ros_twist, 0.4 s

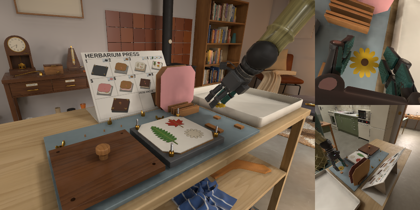R 813 -312 915, 59 -16 -79, -26 -97 1, 61. Base. Camera 555 380 1140, 60 -72 -34, -77 -64 1

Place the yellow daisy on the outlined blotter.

twist: {linear: {x: -0.014, y: 0.180, z: 0.032}, angular: {x: 0.00, y: 0.00, z: 0.00}}
gripper: {position: 0.057}
cmd_vel: {linear: {x: 0.000, y: 0.000}, angular: {z: 0.000}}
